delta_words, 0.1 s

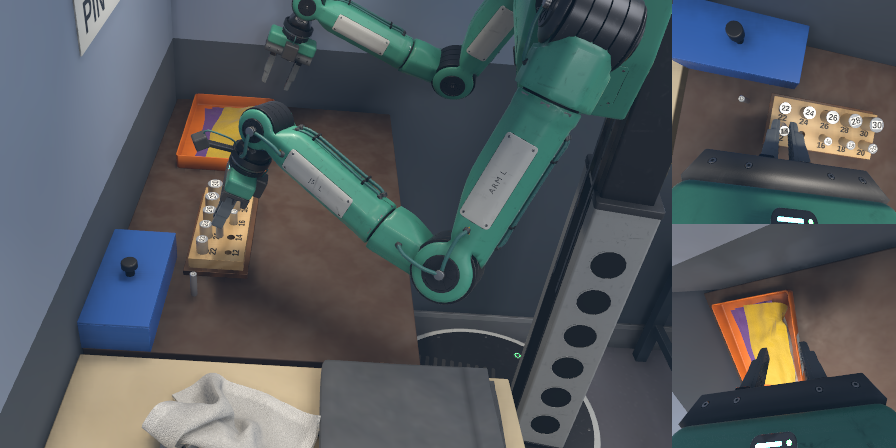R -78 774 1594, -31 95 0, 95 31 1, 45. L -143 783 1050, -38 93 0, -1 -1 100, 13. Base. Camera 899, 5 60 80, 100 -8 0

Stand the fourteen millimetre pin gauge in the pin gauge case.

R right 0 tipaway 0 L right 7 away 22 tipaway 0 close 6 B500500500
